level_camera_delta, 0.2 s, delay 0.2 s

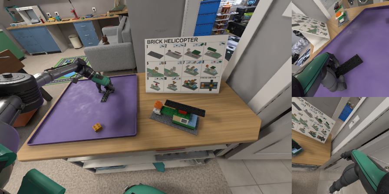R 388 102 76, -1 100 0, 37 0 93, 96, tips 15 -12 123, 21 106 124, 4 106 125, -13 107 122, -28 104 102. L -288 459 504, 0 100 0, -100 0 8, 18, tips 17 -23 106, 17 -69 107, 7 -43 74, -10 -41 66, -21 -39 60. Base. Camera 459, -6 71 70, 100 8 0

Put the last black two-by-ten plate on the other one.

R500500501 L498502500500500500495t500495498i501506498m500500498r500500498l500500498 B500500500
